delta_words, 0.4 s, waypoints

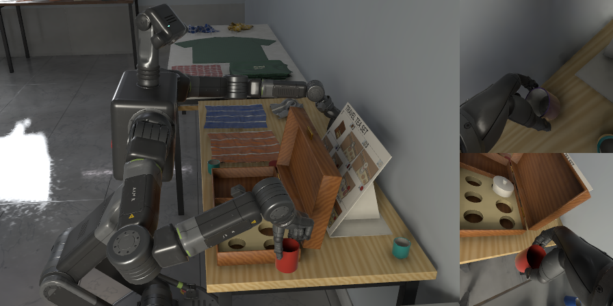R 133 728 935, 0 100 0, 59 0 81, 48, tips 16 13 125, 24 76 125, 6 77 125, -10 43 56, -22 42 51. L 420 808 1704, 0 100 0, -99 0 10, 82, tips 15 1 126, 24 -97 126, 6 -96 126, -10 -40 65, -21 -39 59. Base. Camera 870, 0 45 89, 100 1 0

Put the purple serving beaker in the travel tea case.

R left 1 up 1 ccw 1 close 14t501518498i499492499m501491497r500499500l501500500 L up 1 open 4t500504498i500499499m500498500r500500500l500500500 B500500500
